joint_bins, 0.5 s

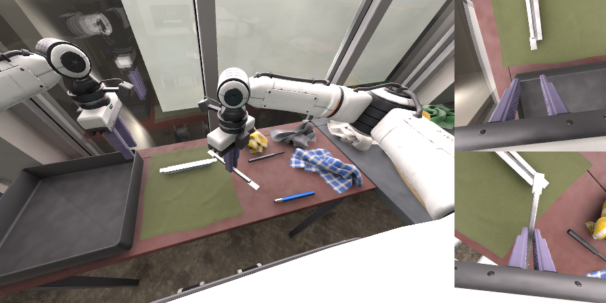R joints 82 31 -80 106 85 -98 42, 423 -103 876, 0 0 -100, 54 -84 0, 11. L joints 91 35 -84 80 90 -96 -45, 538 202 917, 0 -1 -100, -100 0 0, 41. Torso joints 311. Base. Head -14 49. Camera 146 -19 1278, 64 -16 -75, -25 -97 0

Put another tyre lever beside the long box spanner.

131 103 125 110 126 128 76 0 128 128 128 128 128 128 128 81 128 128 128 128 128 128
